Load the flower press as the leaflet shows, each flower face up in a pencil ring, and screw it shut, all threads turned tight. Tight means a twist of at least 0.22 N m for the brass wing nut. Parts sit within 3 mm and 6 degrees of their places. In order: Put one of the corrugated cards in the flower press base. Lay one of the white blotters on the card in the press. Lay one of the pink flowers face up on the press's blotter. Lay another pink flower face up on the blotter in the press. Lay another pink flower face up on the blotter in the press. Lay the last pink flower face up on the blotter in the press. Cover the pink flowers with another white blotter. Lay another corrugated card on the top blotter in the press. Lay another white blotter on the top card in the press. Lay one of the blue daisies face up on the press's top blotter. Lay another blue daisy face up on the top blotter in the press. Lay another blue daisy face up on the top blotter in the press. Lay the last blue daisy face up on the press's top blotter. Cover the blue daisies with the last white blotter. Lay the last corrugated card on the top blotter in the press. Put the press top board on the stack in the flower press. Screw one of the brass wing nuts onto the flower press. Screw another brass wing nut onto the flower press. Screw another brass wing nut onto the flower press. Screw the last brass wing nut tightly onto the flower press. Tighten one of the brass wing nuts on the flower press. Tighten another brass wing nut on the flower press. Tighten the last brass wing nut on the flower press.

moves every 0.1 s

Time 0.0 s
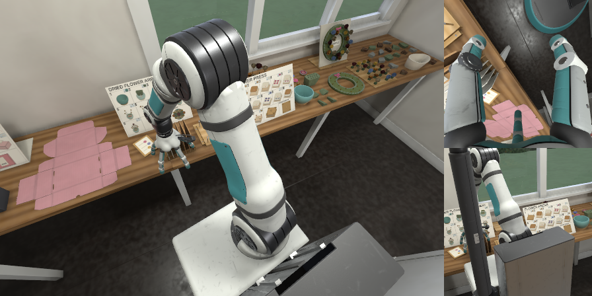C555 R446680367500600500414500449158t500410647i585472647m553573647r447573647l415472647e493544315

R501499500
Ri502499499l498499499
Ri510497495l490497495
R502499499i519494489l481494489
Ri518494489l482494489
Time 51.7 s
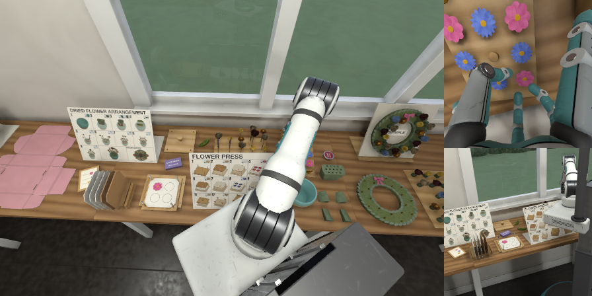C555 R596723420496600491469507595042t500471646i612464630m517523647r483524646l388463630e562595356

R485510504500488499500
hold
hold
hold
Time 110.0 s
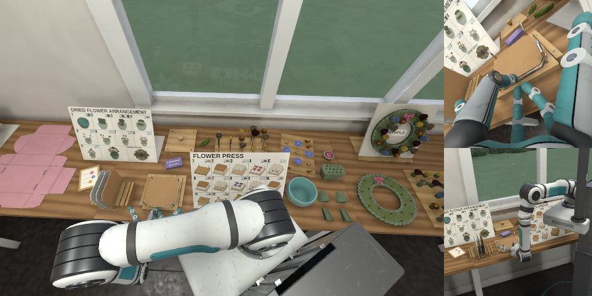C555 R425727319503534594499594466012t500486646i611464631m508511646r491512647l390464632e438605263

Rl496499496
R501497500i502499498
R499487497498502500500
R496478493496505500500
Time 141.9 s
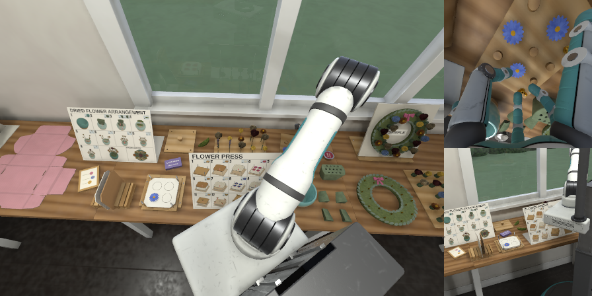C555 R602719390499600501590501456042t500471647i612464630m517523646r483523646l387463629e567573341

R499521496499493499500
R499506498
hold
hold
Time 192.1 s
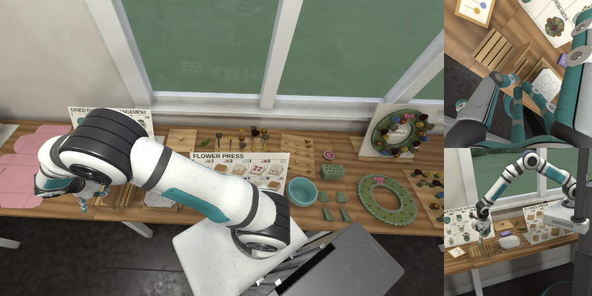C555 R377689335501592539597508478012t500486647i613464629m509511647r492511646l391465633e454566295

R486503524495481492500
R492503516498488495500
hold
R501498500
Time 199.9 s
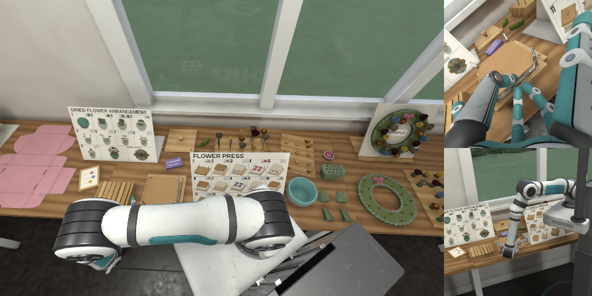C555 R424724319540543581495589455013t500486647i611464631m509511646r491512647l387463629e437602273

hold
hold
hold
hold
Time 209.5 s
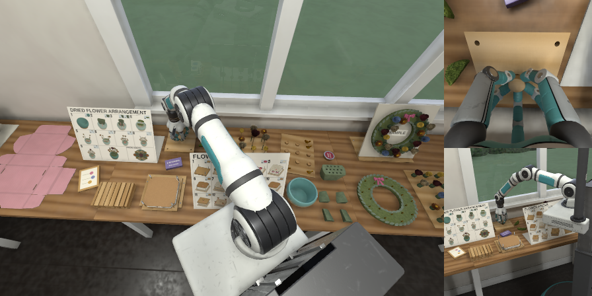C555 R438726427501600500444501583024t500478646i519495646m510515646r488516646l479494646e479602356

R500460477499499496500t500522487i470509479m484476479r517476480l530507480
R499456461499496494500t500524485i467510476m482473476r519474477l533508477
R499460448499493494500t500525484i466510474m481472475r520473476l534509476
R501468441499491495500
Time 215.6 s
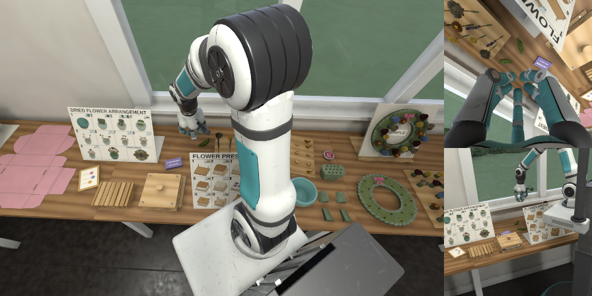C555 R473662385502598518402498520022t500481647i518494646m511515647r489515647l482494646e510536305

R562494511500491492500
R563497510499492492500
R563499508499493492500
R563501507498494493500
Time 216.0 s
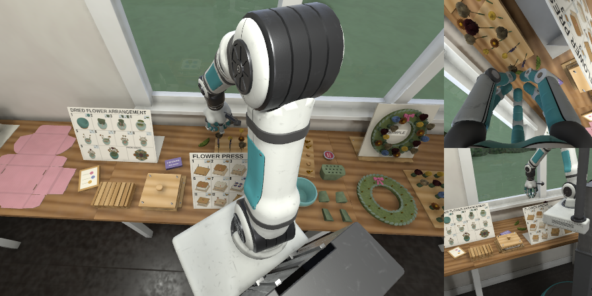C555 R500660390510598518401509507022t500481647i518494646m511515647r489515647l481494646e516534303

R564504505497495494500
R564507504497496494500
R563509503497497495500
R563511502496498496500
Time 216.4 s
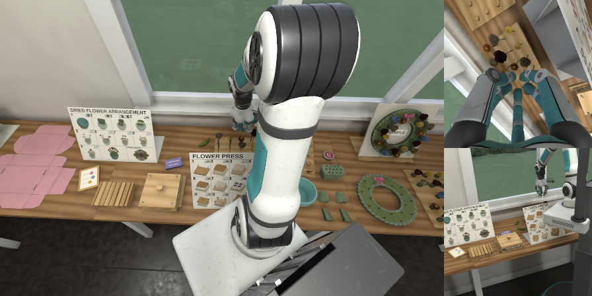C555 R527663391516598514401516499022t500481647i518494646m511515647r489515647l481494646e521535306

R562514501496499497500
R561518500496499497500
R560522500497500499500
R559525500497501500500
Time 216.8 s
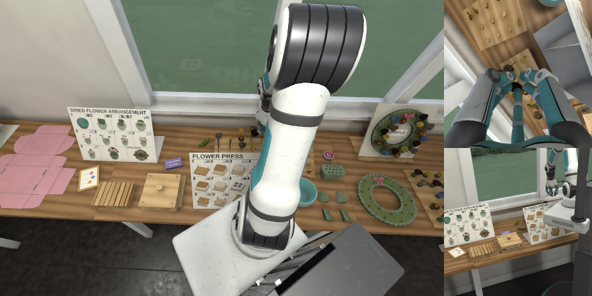C555 R553670391518598508402518496022t500481647i518494646m511515647r489515647l481494646e529538314

R556530498497501501500
R552536497498502502500
R547542496499503503500
R542547495499504504500
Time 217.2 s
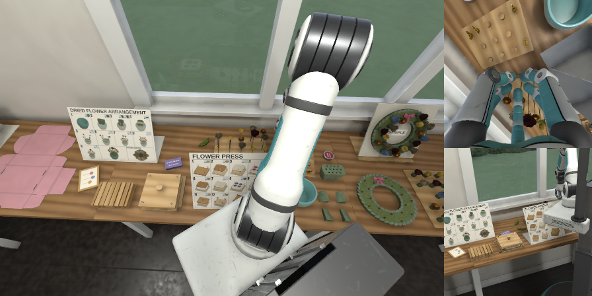C555 R573682391515599505401515498022t500481647i518494646m511515647r489515647l481494646e541546326

R533553493499504505500
R524558492500504505500
R511559490500505505500
R501557488499505506500
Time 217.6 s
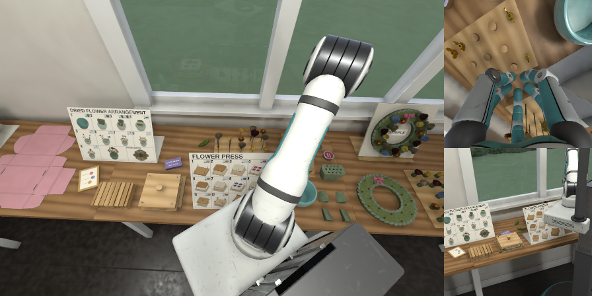C555 R586709387506600502400506504022t500481647i518494646m511515647r489515647l481494646e555561338

R493547487499504505500
R491535489499503504500
R493518493
R497506497
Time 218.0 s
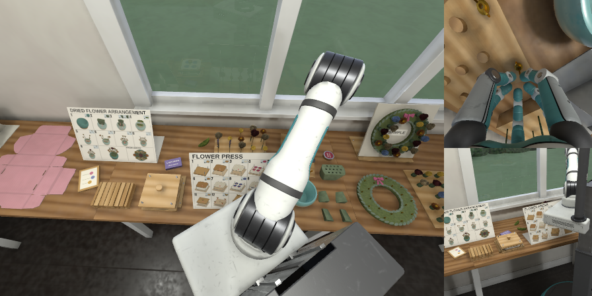C555 R583725383500600500400500508022t500481647i518494646m511515647r489515647l481494646e560571344

hold
hold
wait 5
R498499499
hold
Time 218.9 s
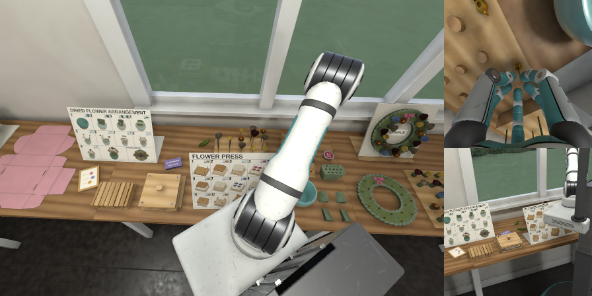C555 R583725383500600500400500508022t500481647i518494646m511515647r489515647l481494646e560571344

hold
hold
R505502496
R510506494
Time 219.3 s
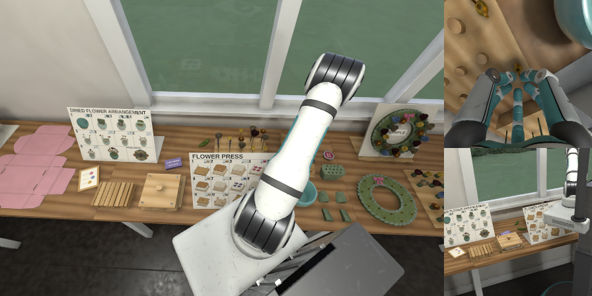C555 R584726382500600500400500508022t500481647i518494646m511515647r489515647l481494646e561571344

R509510495
R504511497
R501512498
R500511499
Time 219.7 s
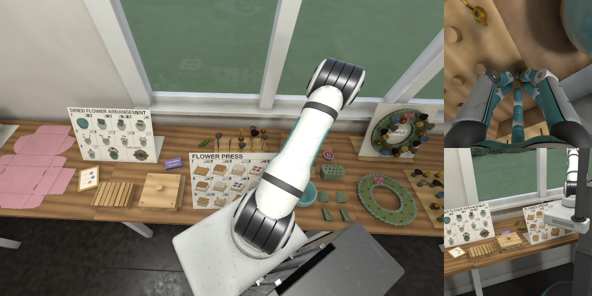C555 R586731381500600500400500508022t500481647i518494646m511515647r489515647l481494646e563575345

R499507499
hold
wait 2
R500500499t500504500i497501500m498497500r502497500l503501500
R500501499t500505500i496502500m497496500r503496500l504502500
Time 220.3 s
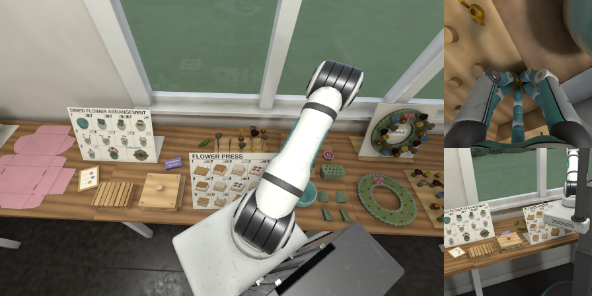C555 R586733381500600500400500508021t500482647i518494647m511515647r489515647l482494646e564577346

Rt500506500i495502500m497496500r503496500l504502500
Rt500506500i497501500m497495500r504495500l505502500
Rt500506500i500500499m500499500r504495500l505501500
Rt500507499r504495499l505501500
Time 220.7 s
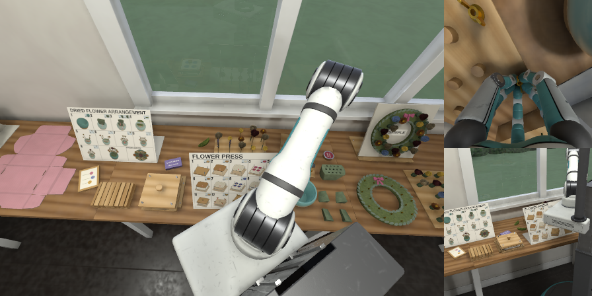C555 R586733381500600500400500508011t500488648i516495647m509512648r492510648l487496647e564577346

Rt500502499i500500499m500500499r505494500l505502500
Rr506493501l506502500
Rl508503501
R499500498t500504498i497501499m497496498r504494497l509503500
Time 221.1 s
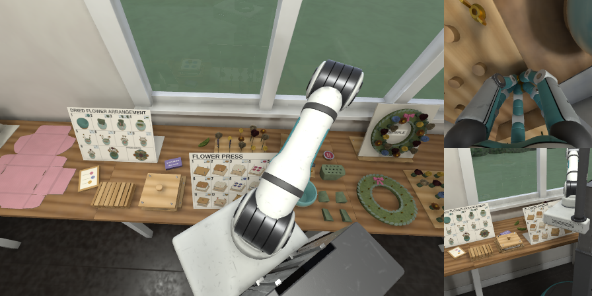C555 R586732381500600500400500508009t500488648i518494647m511513648r495507651l489496650e564577346

R499489500500500499500t500508496i492503496m493492495r506491491l510504492
R499474504501498498500t500512494i487504493m490488492r509487487l514506487
R500456514503492497500t500512494i485505492m489487491r510485487l515506486
R498446523505486495500t500511494
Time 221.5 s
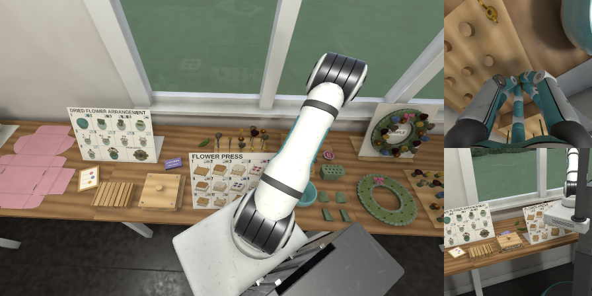C555 R586722384502600503400502503006t500490647i516495646m509512647r496507648l491497648e560569342

R496442529506485494500i487504493m491487491l515505490
R493442531507487494500
R487444533507488495500
R480447534508489497500i487505493
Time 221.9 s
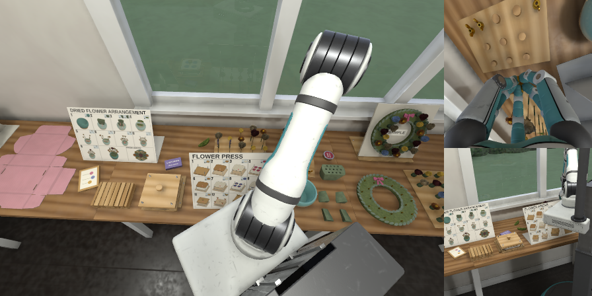C555 R583697398510599514402512483006t500490647i516495646m509512647r496507648l491497647e549555334

R471452534508491498500
R463458532508492500500
R454465529507492502500
R448472526506492503500
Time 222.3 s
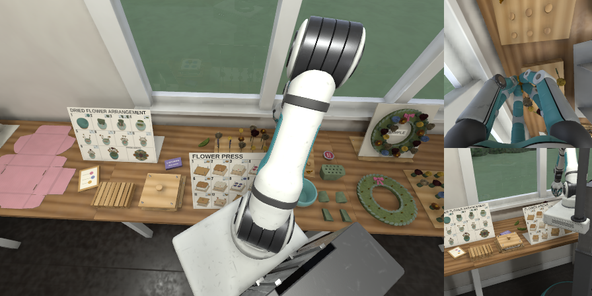C555 R568679413508596526405515472006t500490647i516495646m509512647r496507648l491497647e539547328

R442479522505493504500
R438485517503492505500
R436491510502492506500
R435496505501491506500
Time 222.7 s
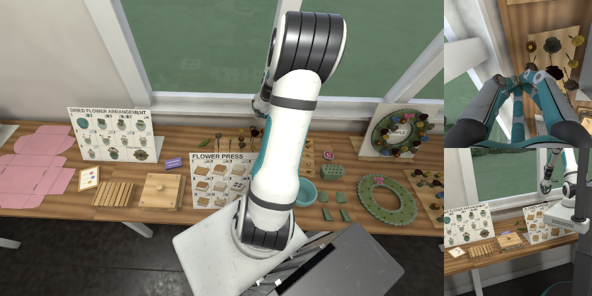C555 R542672421499595531408511462006t500490647i516495646m509512647r496507648l491497647e530544327

R434499499499491505500
R434501495498491505500m492487492
R435504491498490505500
R436506487498489505500
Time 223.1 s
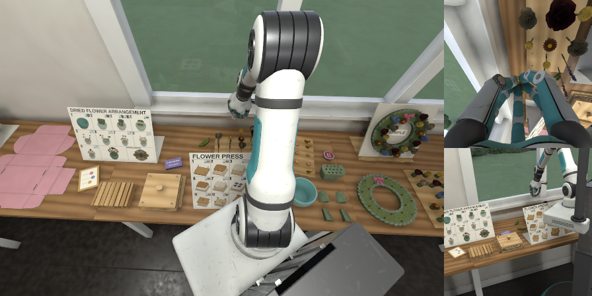C555 R516672421490595529413505451006t500490647i516495646m509512647r496507648l491497647e522544327

R437507482497488504500
R438508478496488503500
R440510474496487502500
R441511471496486502500m492486491
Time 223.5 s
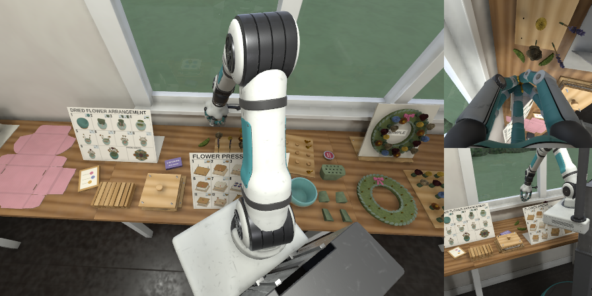C555 R485676411481596521424499435006t500490647i516495646m509512647r496507648l491497647e513545327

R443512468496485501500
R446512465496484500500
R448513462496483500500
R450514459497481499500
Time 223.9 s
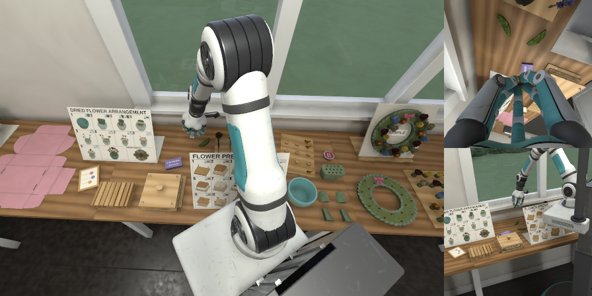C555 R464681399478597511439495421006t500490647i516495647m509512647r496507648l491497647e503546326

R452515456498479498500i487506492
R454515454498478498500
R457516453498475497500
R458517453500473496500
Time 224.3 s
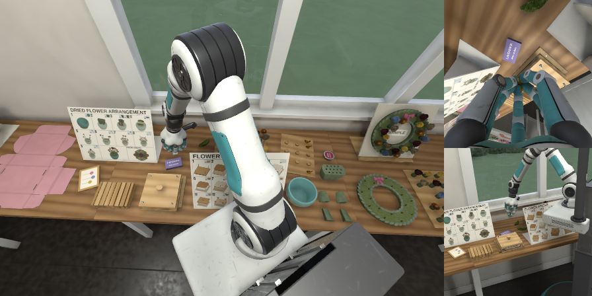C555 R443688379479598501467494406006t500490647i516495646m509512647r496507648l491497647e492549324

R459519452501469496500
R460519451502466496500
R461520451504463495500
R463520450505462495500
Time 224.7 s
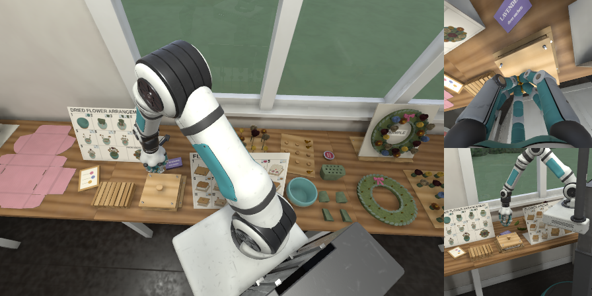C555 R425697358488599496514498401006t500490647i516495646m509512647r496507648l491497647e477554319

R467519452505463496500m493486491
R473518455504466497500
R479515460503472497500
R485512464502477497500i488506493
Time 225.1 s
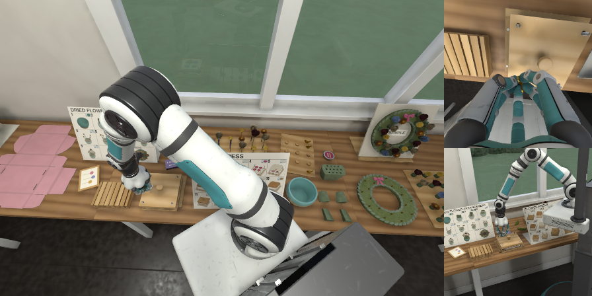C555 R410706337497600499566501425006t500490647i516495646m509512647r496507648l491497647e465560311

R491509471501482498500
R495507477500487499500
R498504487500493499500
hold
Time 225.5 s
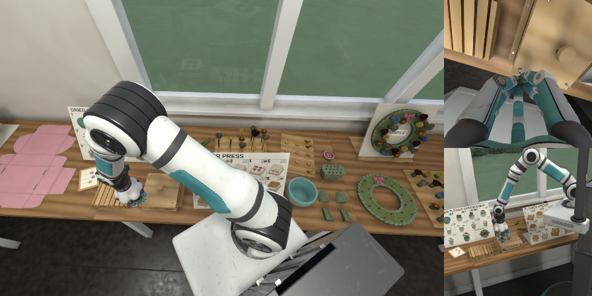C555 R407710327501600500580500440006t500490647i516495646m509512647r496507648l491497647e461562306

hold
hold
hold
hold
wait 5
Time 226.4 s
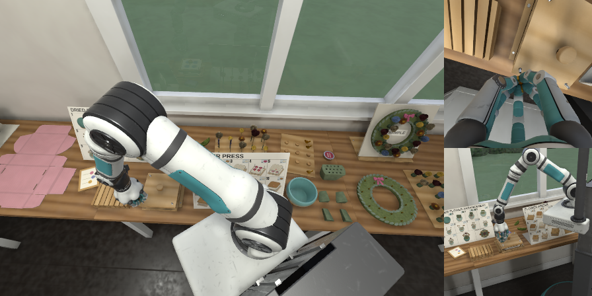C555 R407710327501600500580500440006t500490647i516495646m509512647r496507648l491497647e460562306

R503498500
hold
hold
hold
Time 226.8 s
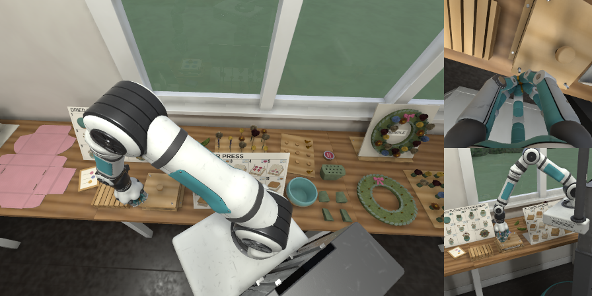C555 R407709327500600500580500440006t500490647i516495646m509512647r496507648l491497647e461562306

R501508501
R501515502500500501500
R501515501
R500511500
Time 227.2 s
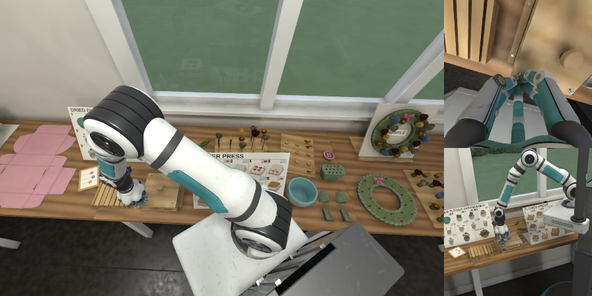C555 R407714328500600500580500440006t500490647i516495646m509512647r496507648l491497647e459565307

R501508500
R501506500
hold
R502503500
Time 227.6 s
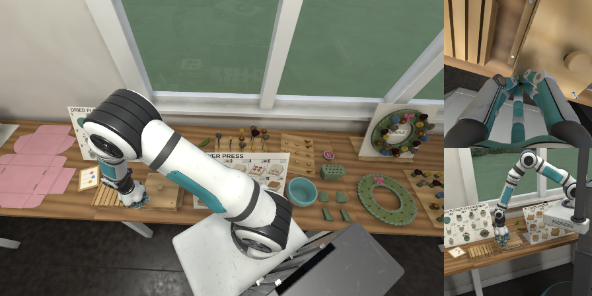C555 R407717328500600500580500440006t500491647i516495646m509512647r496507648l491497647e457568308

hold
hold
R502502500t500512493i486507491m492484490r511484487l517505488
R502504500500503500500t500513492i484508490m491483489r512482486l519506487
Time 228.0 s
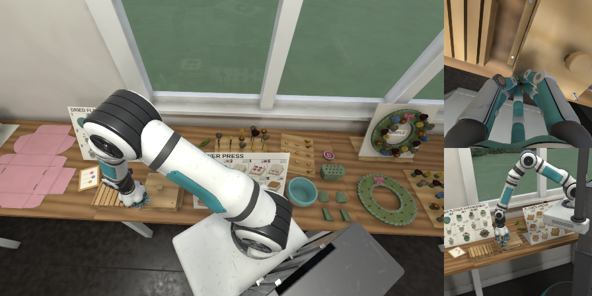C555 R407718328500600500580500440005t500491647i516495646m509511647r496507648l491497647e457568308

R501503501500518500500
R501501502500534500500l519506487
R501500502500542500500
R501500502500543500500t500514492m489483488r512481485
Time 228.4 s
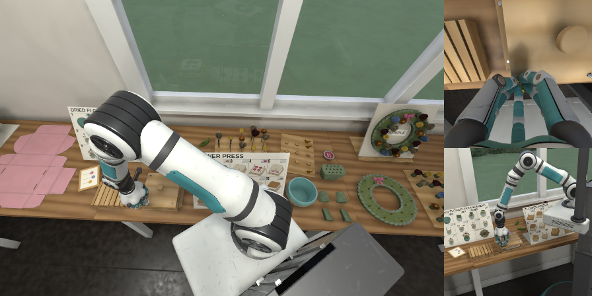C555 R406719328500600500542500409006t500490647i515495646m511511647r497508648l491498647e456569309

R502500503500544500500m489484488
R503500503500544500500
R503500502500544500500
R504500502500543500500
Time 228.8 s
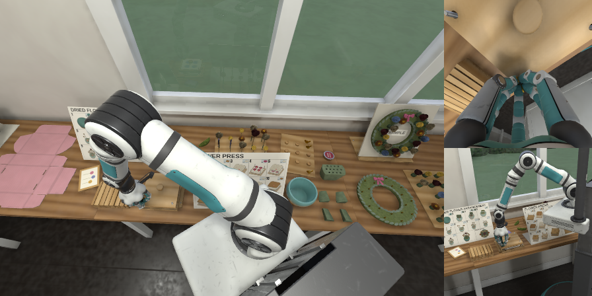C555 R407719329500600500479500402006t500491647i515495646m510511647r496508648l491498647e456569309

R504500502500543500500i484507490m489484488
R505500502500544500500
R505500501500544500500
R505500501500544500500
